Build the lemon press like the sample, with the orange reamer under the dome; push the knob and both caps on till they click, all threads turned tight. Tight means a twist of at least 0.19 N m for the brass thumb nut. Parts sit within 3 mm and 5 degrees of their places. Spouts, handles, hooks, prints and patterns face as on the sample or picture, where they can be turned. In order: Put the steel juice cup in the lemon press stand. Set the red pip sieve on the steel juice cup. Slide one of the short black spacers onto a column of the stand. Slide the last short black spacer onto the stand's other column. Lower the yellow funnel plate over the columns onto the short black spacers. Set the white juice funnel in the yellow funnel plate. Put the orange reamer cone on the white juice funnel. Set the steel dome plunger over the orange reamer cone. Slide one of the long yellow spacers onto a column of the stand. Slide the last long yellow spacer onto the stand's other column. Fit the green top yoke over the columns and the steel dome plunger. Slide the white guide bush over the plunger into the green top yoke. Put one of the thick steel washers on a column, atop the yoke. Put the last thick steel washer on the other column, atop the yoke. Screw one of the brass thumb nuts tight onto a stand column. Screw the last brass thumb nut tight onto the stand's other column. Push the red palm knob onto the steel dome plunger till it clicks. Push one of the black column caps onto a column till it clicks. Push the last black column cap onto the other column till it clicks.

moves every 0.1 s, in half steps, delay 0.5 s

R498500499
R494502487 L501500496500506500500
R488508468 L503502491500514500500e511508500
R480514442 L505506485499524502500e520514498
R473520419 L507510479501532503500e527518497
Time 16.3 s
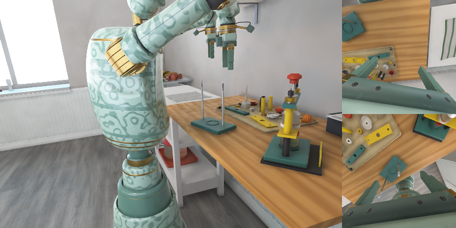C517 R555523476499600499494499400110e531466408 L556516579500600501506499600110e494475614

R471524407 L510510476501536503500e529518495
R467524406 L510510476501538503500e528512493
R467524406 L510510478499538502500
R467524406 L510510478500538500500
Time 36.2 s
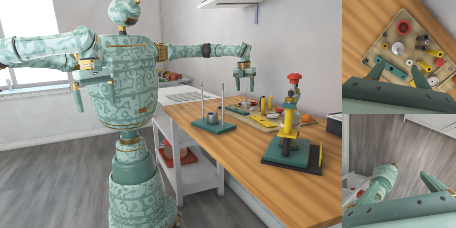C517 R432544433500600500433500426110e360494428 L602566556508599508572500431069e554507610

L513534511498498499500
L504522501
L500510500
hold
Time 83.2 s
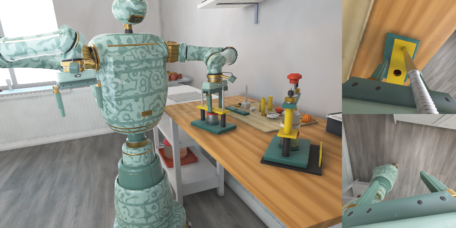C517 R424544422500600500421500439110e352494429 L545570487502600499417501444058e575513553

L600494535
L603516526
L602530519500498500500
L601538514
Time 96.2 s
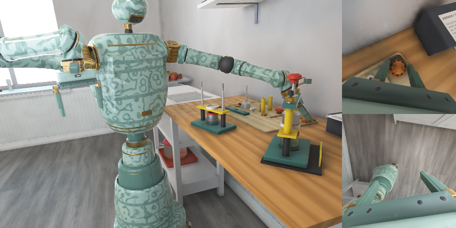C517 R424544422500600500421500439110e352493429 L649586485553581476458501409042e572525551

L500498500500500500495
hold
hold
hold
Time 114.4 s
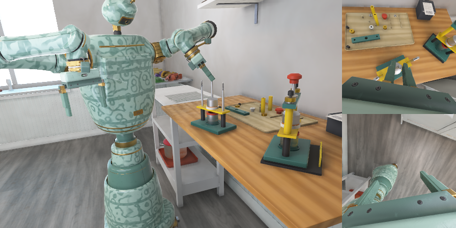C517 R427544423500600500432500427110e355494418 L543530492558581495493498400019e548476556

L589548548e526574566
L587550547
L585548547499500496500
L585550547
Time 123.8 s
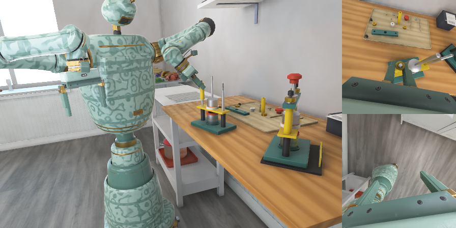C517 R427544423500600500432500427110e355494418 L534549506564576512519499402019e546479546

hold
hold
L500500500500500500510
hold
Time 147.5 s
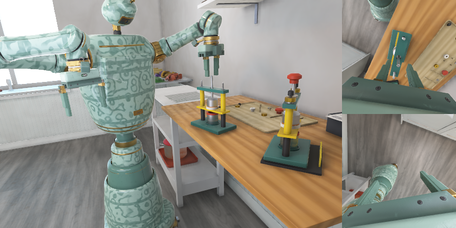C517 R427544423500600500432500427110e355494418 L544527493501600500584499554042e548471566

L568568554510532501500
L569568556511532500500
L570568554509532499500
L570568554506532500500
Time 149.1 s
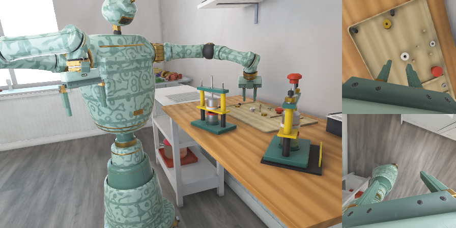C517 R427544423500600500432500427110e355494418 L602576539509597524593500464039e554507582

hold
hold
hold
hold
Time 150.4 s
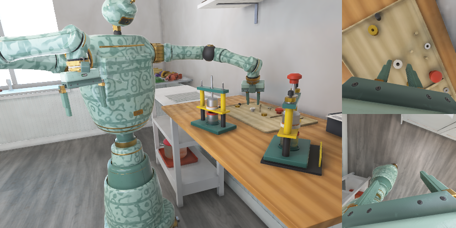C517 R427544423500600500432500427110e355494418 L606580541512596524591499459039e554509582

L500524500
L500514500
hold
hold
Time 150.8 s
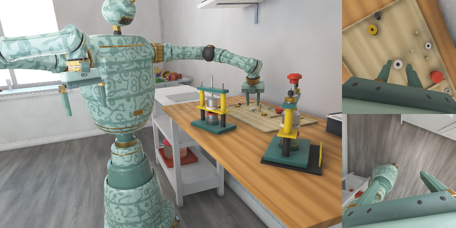C517 R427544423500600500432500427110e355494418 L606583541512596525591499458039e554510581

L497498501500502500492
hold
hold
L500498500500500500492
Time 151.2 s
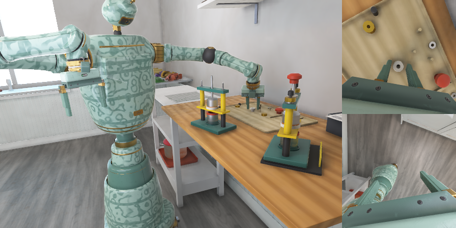C517 R427544423500600500432500427110e355494418 L606586541512596525591499458039e554512580

hold
L500500500500500500492
hold
hold
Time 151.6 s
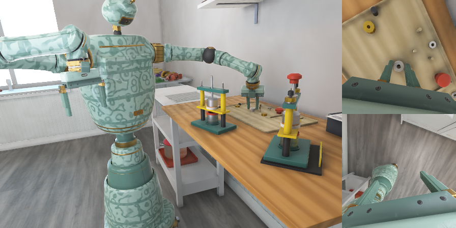C517 R427544423500600500432500427110e355494418 L606586541512596525590499457031e554512580

hold
hold
L498476499
L494450498
L482428490500506500500
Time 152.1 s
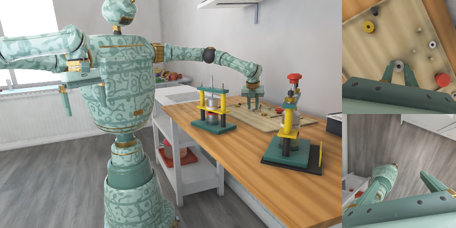C517 R427544423500600500432500427110e355494418 L606586541512596525590499457026e554512580

L466418477499514502500
L449422463499520502500
L437432457502524501500
L430438452502526501500
L429440450499528502500e499466496
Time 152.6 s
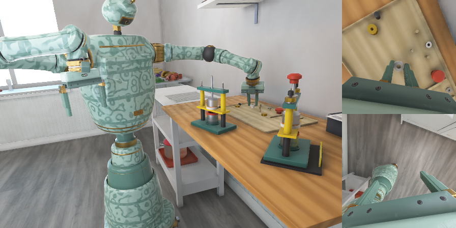C517 R427544423500600500432500427110e355494418 L604577540513596524590499456026e554508583

L429440450499528502500e500466489
L427440449501528503500e500464477
L427442447501528503500
L427442449500528500500
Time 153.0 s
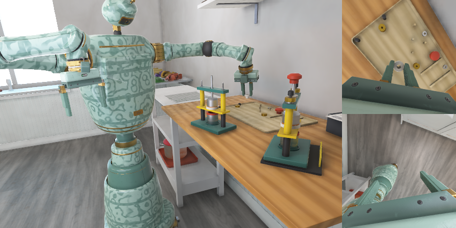C517 R427544423500600500432500427110e355494418 L592562531517596522581499441026e554501585

L427442449500528500500
L429440450499528502500
L429440450499528502500
L429440450500528500500
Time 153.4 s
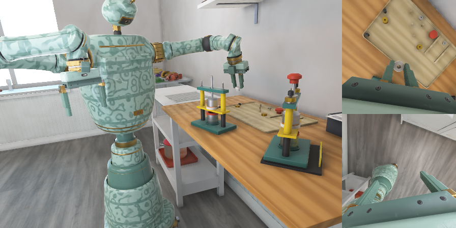C517 R427544423500600500432500427110e355494418 L577549519520596517567499426026e554493581

L429440450500528500500
L427442449499528502500
L429444450499528502500
L434452453500526500500
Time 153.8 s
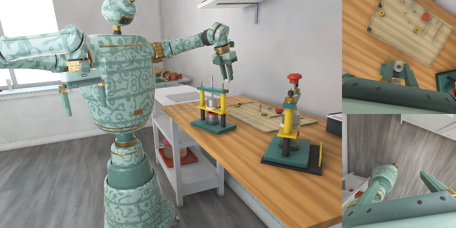C517 R427544423500600500432500427110e355494418 L561537508523596512550499413026e553485574

L447476463500520500500
L464502475499514502500
L485514488
L496512499500502500500
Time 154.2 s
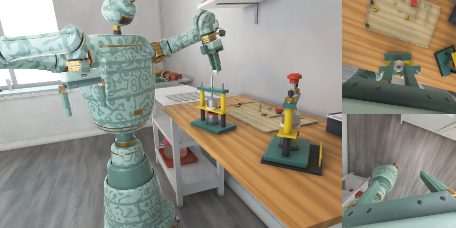C517 R427544423500600500432500427110e355494418 L546524497526596507531499405026e549476563

L499506502
hold
L500500500
hold
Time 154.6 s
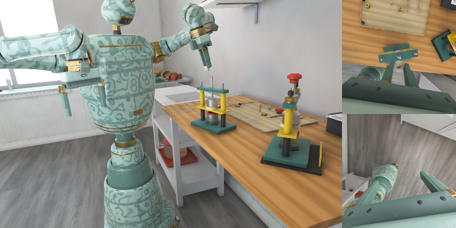C517 R427544423500600500432500427110e355494418 L538522491526597504520499402026e547474557

hold
hold
hold
L502500501
L506504502
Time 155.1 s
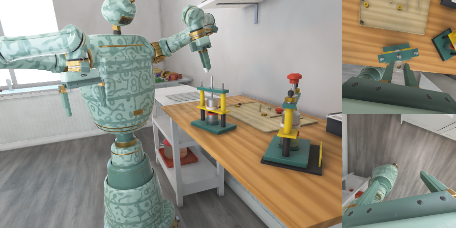C517 R427544423500600500432500427110e355494418 L538523491526596505520499402026e548474557

L509506503
L509504503
L509504503
L509504503
L510504501
L510506501
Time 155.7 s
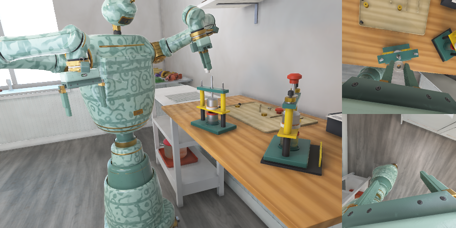C517 R427544423500600500432500427110e355494418 L539524491526596505520499402026e548475557

L508506503
L506506502
L504508501
L502510501
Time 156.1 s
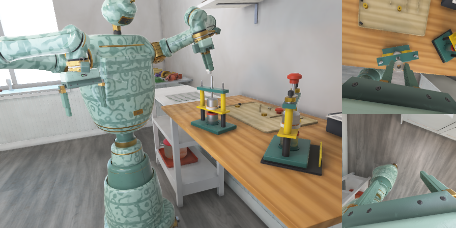C517 R427544423500600500432500427110e355494418 L541525492526596505520499402026e549476558

L500510500
L500508500
L499504502
L499500502
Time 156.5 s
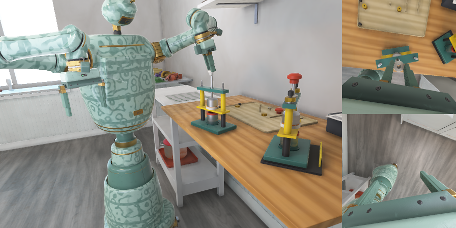C517 R427544423500600500432500427110e355494418 L543527492526596505520499402026e549478558

hold
hold
L500512500
L499536502
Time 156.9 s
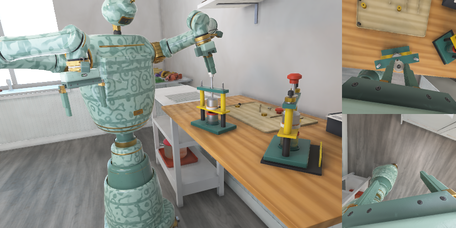C517 R427544423500600500432500427110e355494418 L543529492526596505520499402026e550479558

L499546502
L500544500
L500536500
L499528502
L499524502
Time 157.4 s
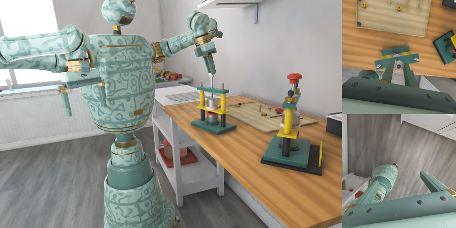C517 R427544423500600500432500427110e355494418 L543531492526596505520499402026e550481558

L499522502
L499516502
L500508500
hold
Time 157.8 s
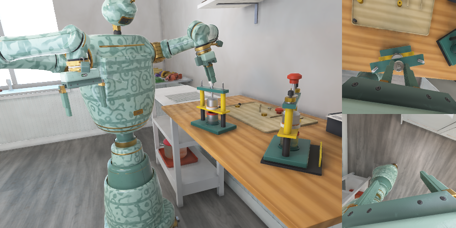C517 R427544423500600500432500427110e355494418 L543540492526596505520499402026e552486558

hold
L500500500500500500511
hold
hold
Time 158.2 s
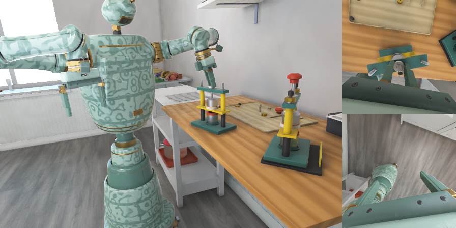C517 R427544423500600500432500427110e355494418 L543544492526596504520499402026e552489558

L499486502
L499462502
L506440508500498500500
L512428521499494502500
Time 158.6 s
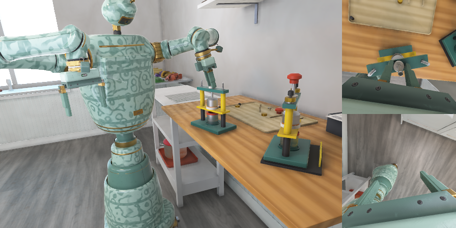C517 R427544423500600500432500427110e355494418 L543544492526596505520499402037e552489558

L525456543499486504500
L539506564499480504500
L546546573500478506500e517542574
L545560571500478506500
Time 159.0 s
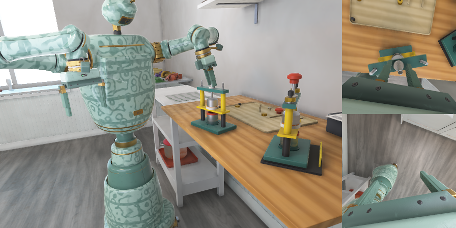C517 R427544423500600500432500427110e355494418 L543539492526596505520499402037e551484559

L544564568499478504500
L541564570499478504500
L539562569499480504500
L540558563499482504500
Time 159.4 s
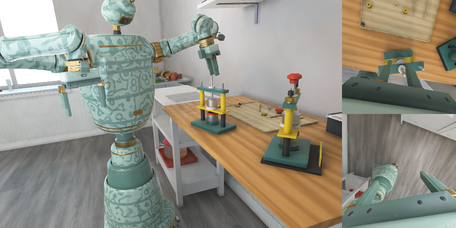C517 R427544423500600500432500427110e355494418 L549534502523597506531499405037e553485572

L533548552499484502500
L524534536499488502500
L512518519
L504506508500498500500
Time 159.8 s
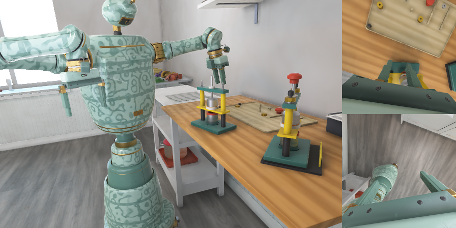C517 R427544423500600500432500427110e355494418 L559548517518598509546499411037e554495587

L499500502
hold
hold
B501500498
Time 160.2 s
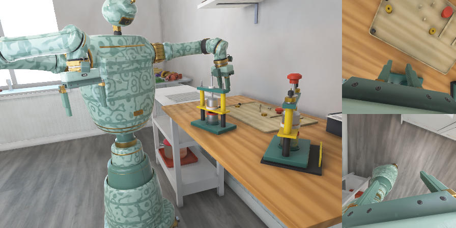C517 R427544423500600500432500427110e355494418 L565557527515598509555500416037e552500594

B505501494
B509501487
B514501481
B518502476
B522502471
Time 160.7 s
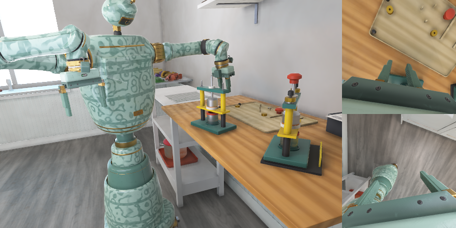C517 R427544423500600500432500427110e355494418 L565558528515598509555500416037e552500594

B525502467
B527502464
B528502462
B528502461
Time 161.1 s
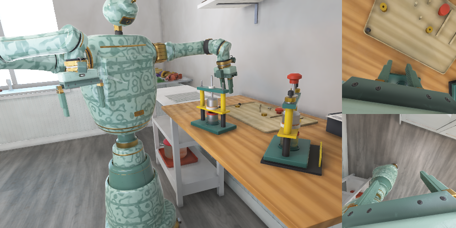C517 R425544420500600500429500430110e353494419 L568558519515598509551500414037e559500584

B528503461
B527503463
B526502465
B523501469
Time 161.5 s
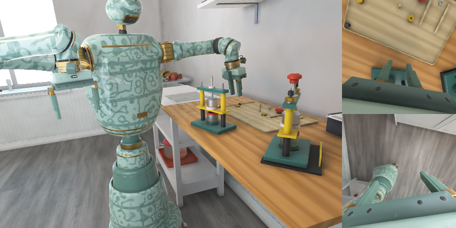C517 R422544414500600500422500437110e349494420 L574558497516598507542500409037e572500562

B520502473
B516502479
B511501485
B507500491
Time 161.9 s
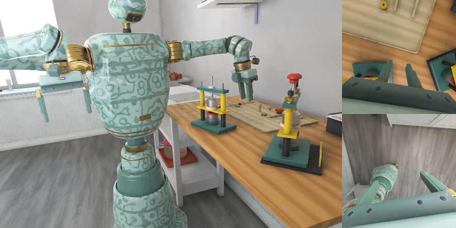C517 R417544408500600500416500446110e345494422 L578558473517598505532500405037e583500538

hold
hold
hold
hold
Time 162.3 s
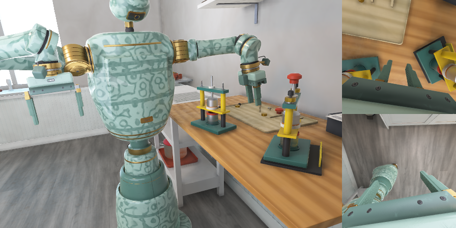C517 R413544403500600500412500453110e343494423 L578558457517598504524500403037e588500523

hold
L517506512499494502492
L534514529499488502500
L554522544499482504492
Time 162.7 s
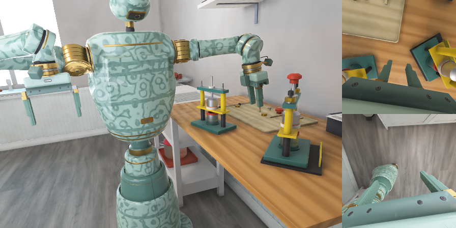C517 R412544403500600500411500454110e343494423 L578558454517598504523500403037e588500522

L568526554498478506500
L575528558498474506500
L577530559499474504500
L577530559497474503500
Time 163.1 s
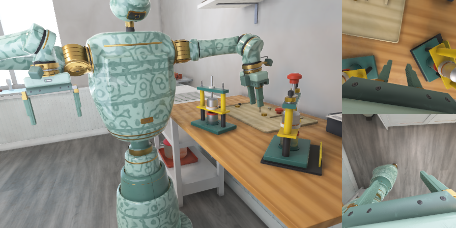C517 R412544403500600500411500454110e343494423 L581559456516599504526500404029e589501525

L575530558496474505500
L577530559497474503500
L577530559497474503500
L575528558497476503500
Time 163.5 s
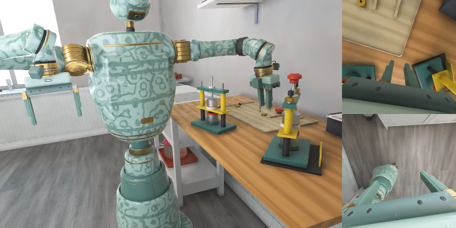C517 R413544403500600500411500454110e343494423 L595565468512599506542500409028e588504538

L576528556497476503500
L576528556497474503500
L576530556495474502500
L574528556495476502500
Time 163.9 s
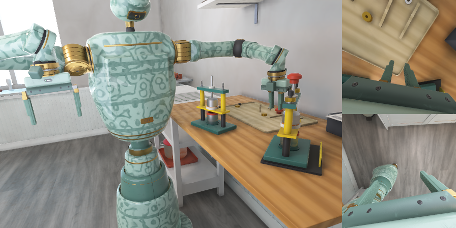C517 R413544403500600500411500454110e343494423 L612571480507600505559500419028e586505546

L571526552495476502500
L556520539497480501500
L539516527498486499500
L524508515498492499500
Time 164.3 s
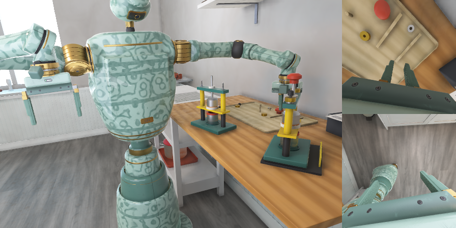C517 R413544403500600500411500454110e343494423 L628578493503600504573500432028e586506548

L513504511
hold
hold
hold
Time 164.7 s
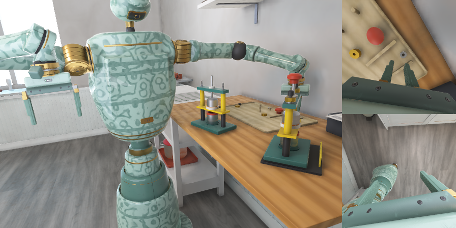C517 R413544403500600500411500454110e343494423 L642583503501600501583500444028e587508545

hold
hold
L500512500500498500500
L499524502e501498492
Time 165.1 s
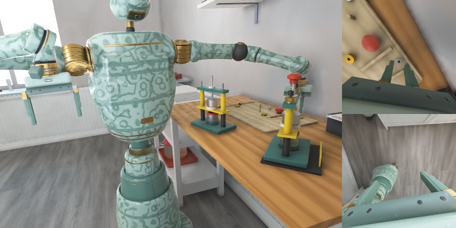C517 R413544403500600500411500454110e343494423 L644584505501600501584500446028e587509544

L499526502
L502520501
L500512500
L499510502500500500472
hold
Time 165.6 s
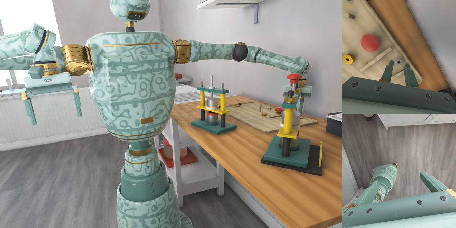C517 R413544403500600500411500454110e343494423 L644587505501600501585500447028e587509543

hold
hold
hold
hold
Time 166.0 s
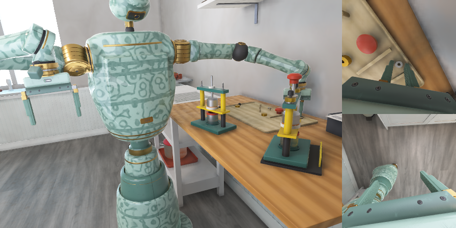C517 R412544403500600500411500454110e343494423 L644588505502600500585498447011e587509543

L499494502501504503500
L499480504501508503528
L497478503503518499500
L492488504505530498500
L492494506505536498500
L494496506503538497500
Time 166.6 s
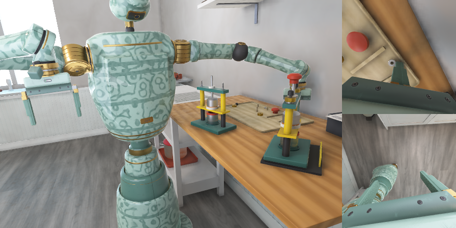C517 R412544403500600500411500454110e343494423 L644588505502600501585499447000e587509543

L494496506503538497500
L492496506504536495500
L492496504504536495500
L494496504504536495500
